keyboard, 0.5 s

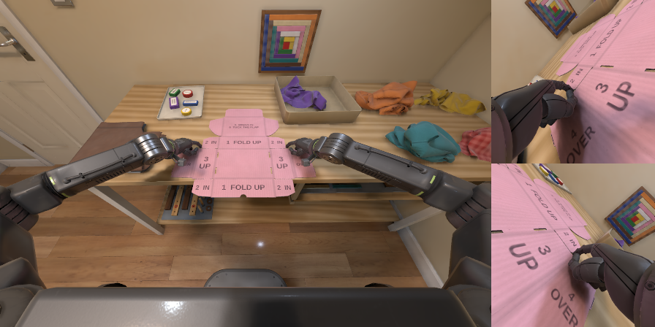R 199 494 422, -5 99 14, -35 -15 93, 0, tips 28 66 79, 24 93 102, 4 34 54, -8 32 49, -19 31 46. L -213 495 422, 5 99 14, -32 15 -94, 0, tips 27 -66 79, 24 -92 102, 5 -34 54, -8 -32 50, -19 -32 46. Base. Head 0 52. Camera 1293, 0 79 61, 100 0 0

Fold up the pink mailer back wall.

R> a1 s25 index 1 -1 0 L> a1 s27 index 0 1 1
